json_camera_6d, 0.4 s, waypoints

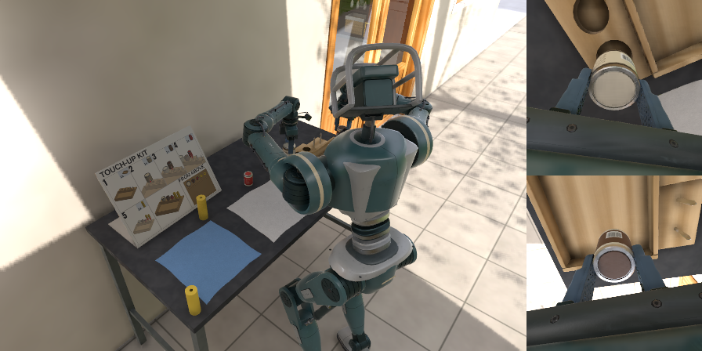R 358 -208 1706, 1 80 60, -79 -37 50, 44. L 115 -125 1663, 1 79 61, 14 60 -79, 55. Base. Camera 1014, -1 -80 -60
{"right": {"position": [0.358, -0.208, 1.706], "rotation": [-0.617, 0.474, -0.628, -0.787, -0.366, 0.497], "gripper": 0.044}, "left": {"position": [0.115, -0.125, 1.663], "rotation": [0.990, -0.097, 0.104, 0.141, 0.599, -0.788], "gripper": 0.055}, "base": [0.000, 0.000, 0.000]}

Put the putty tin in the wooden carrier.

{"right": {"position": [0.358, -0.208, 1.705], "rotation": [-0.613, 0.476, -0.631, -0.790, -0.363, 0.494], "gripper": 0.034}, "left": {"position": [0.120, -0.105, 1.678], "rotation": [0.990, -0.097, 0.103, 0.141, 0.599, -0.788], "gripper": 0.045}, "base": [0.000, 0.000, 0.000]}
